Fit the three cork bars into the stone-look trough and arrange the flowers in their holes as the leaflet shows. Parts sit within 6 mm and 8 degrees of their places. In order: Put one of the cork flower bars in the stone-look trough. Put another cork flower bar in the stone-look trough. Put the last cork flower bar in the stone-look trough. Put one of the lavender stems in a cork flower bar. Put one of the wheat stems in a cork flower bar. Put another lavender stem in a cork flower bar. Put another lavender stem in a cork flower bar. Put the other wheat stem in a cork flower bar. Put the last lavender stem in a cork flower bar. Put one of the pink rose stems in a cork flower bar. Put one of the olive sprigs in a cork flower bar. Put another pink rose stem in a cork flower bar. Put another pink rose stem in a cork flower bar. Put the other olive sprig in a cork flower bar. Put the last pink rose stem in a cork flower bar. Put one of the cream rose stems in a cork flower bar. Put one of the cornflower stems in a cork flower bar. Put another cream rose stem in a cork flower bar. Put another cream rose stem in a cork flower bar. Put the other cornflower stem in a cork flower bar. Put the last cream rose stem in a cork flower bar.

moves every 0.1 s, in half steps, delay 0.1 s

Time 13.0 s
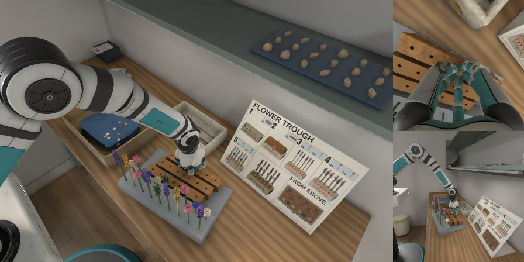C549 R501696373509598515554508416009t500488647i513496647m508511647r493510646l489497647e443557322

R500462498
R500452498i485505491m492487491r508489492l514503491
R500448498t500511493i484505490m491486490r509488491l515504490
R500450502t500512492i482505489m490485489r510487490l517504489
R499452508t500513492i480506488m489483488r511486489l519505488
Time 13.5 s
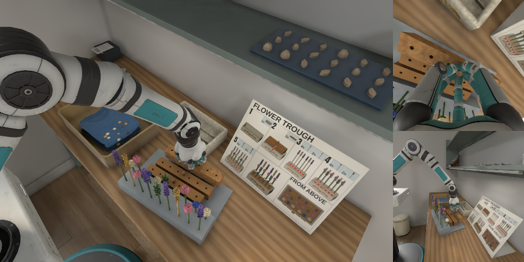C549 R502684373509598515554508416009t500488647i513496647m508511647r493510646l489497647e438551319

R497454534502504498500
R497458562505506495500
R498470585507506495500
R498480599507508497500
R497488605507510497500
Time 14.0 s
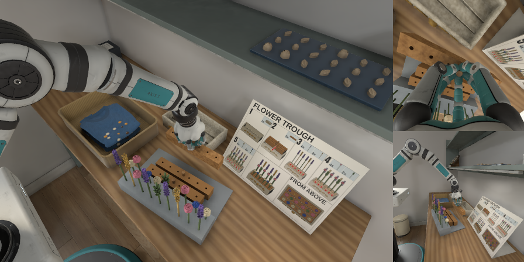C549 R501675392513597518550509414009t500488646i513496647m507511647r493510646l489497647e435552324

R497490605506510499500
R497494603502510500500
R500496601500510502500
R501494589497508506500
R502490571493506507500
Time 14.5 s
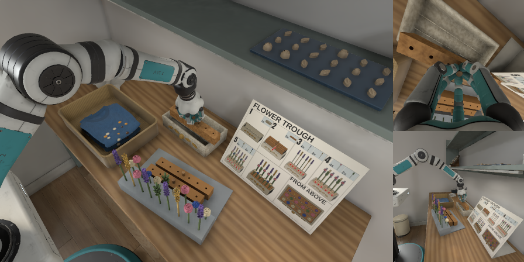C549 R501674421513598517541510409009t500488646i513496647m507511647r493510646l489497647e436566339

R501488549491504507500
R500488530493504505500m490483488l518504489
R500496514497502504500
R499510504500500502500
R500520498500500500500
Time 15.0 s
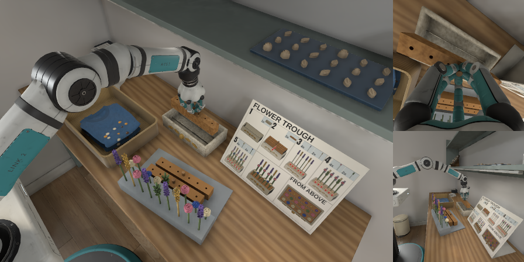C549 R501673429509599511538507408009t500488646i513496647m508511647r493510646l489497647e438577345

R500522498
R500514498
hold
hold
hold
R501498496
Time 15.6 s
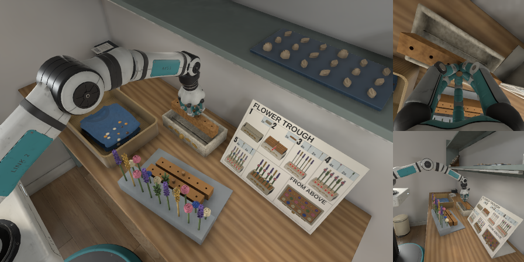C549 R501677429509599511538506408009t500488646i513496647m508511647r493510646l489497647e438579346

hold
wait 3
R500500500500500498500
R500502502i480506487l519503488
R500502502502500498500
R502502500
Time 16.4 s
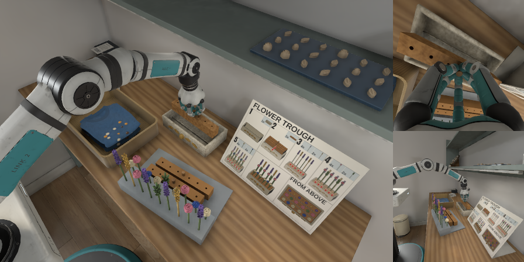C549 R502678430510599511538506408009t500488646i513496647m508511647r493510646l490497647e438579346

R502504500
R500506498500502498500
R498508498
R498508498
R501508496
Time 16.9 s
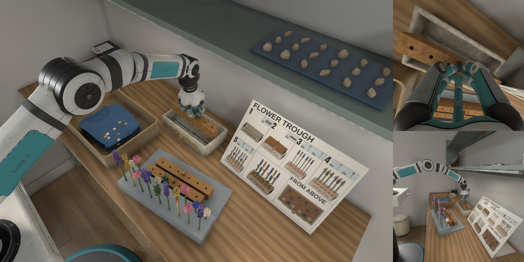C549 R502680431511599511538506408009t500488646i513496647m508511647r493510646l490497647e438580347

R501508496
R500508498
R500508498
R501508496
R501508496
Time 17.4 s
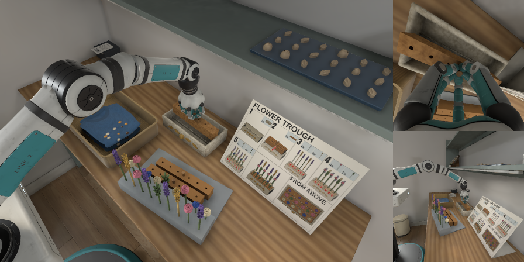C549 R502684431511599511538506408008t500488647i512496647m508510647r493509646l490497647e439582347

R498508498
R501510496
R501510496
R500508498
R501494496
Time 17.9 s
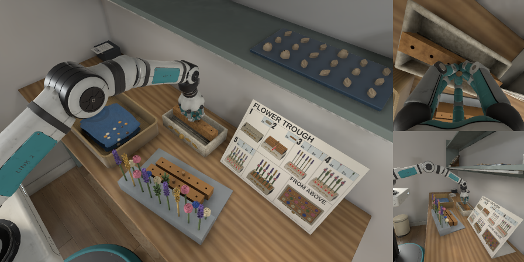C549 R502687431511599511538506408008t500488647i512496647m507510647r493509646l490496647e439584348

hold
hold
Rm491483488l518504489
hold
hold
R500490498
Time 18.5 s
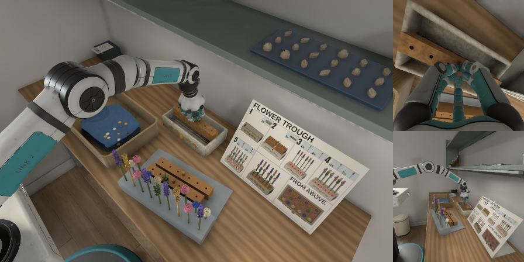C549 R502686431511599511538506408008t500488647i512496647m508510647r493509646l490496647e439583347

R501482496
R499472496
R499466496
R500464498
R500466498
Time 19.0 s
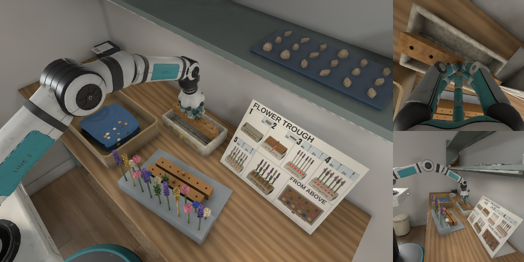C549 R502681430511599512538506408008t500488647i512496647m508510647r493509646l490496647e438581347

R500480498
hold
hold
R499496496
R499496496
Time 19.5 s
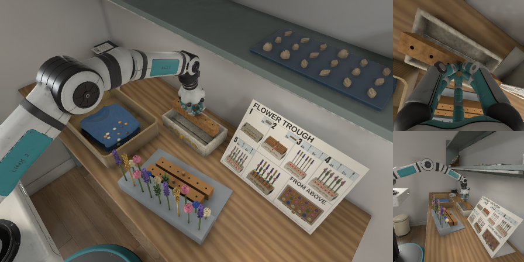C549 R502677431511599511538506408008t500488647i512496647m508510647r493509646l490496647e438579346

hold
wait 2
R501500496502498502500
R501502496
R501502496502498502500
R499502496
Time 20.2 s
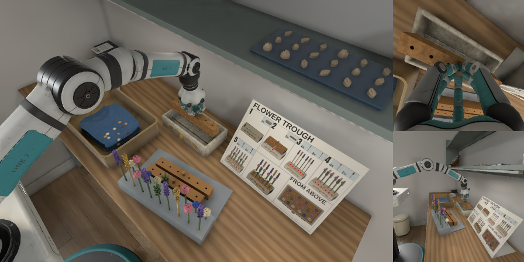C549 R502677430510599512538507408008t500488647i512496647m508510647r493509646l490496647e439579346

R499504496502500500500
R499506496
R501506496
R500508498
R500508498
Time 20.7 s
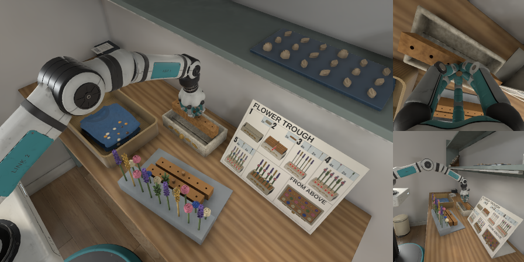C549 R502679430510599513539508408008t500488647i512496647m508510647r493509646l490496647e439580346

R498508498
R499506496
R501508496
R500508498
R500506498
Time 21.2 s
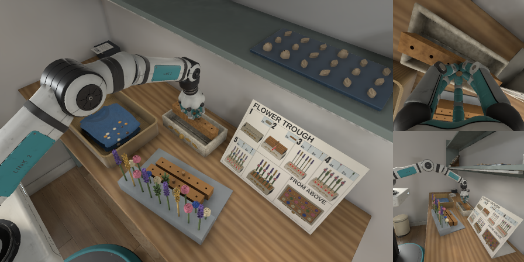C549 R502683430510599513539508408008t500488647i512496647m508510647r493509646l490496647e439582346

R498506498
R499508496
R499508496
R501508496
R500508498
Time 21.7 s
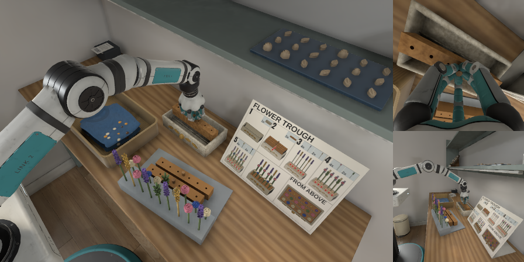C549 R502686430510599513539508408008t500488647i512496647m508510647r493509646l490496647e439583347

R500508498
R498506498
R499506496i479506487m492483488r510488490
R501508496
R500508498
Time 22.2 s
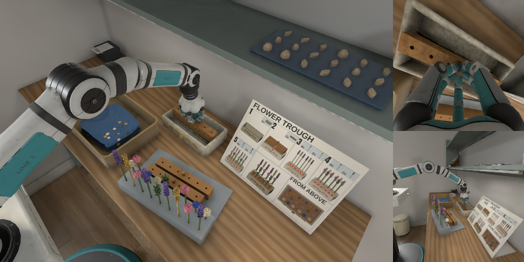C549 R502688430510599513539508408008t500488647i512496647m508510647r493509646l490496647e440584347

R500508498
R499508496
R499510496
R500498498
hold
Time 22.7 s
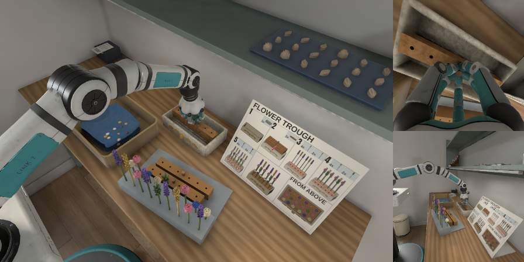C549 R502690431510599514539509408008t500488647i513496647m508510646r493509646l490496647e440585348

hold
R499498496
hold
hold
hold
R499494496
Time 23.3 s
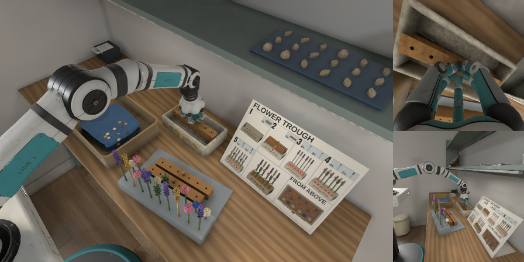C549 R502690431510599513539509408008t500488647i513496647m508510646r493509646l490496647e440585348

R499490496
R501490496502500500500
R499494496502502500500
R499498496
R501500496
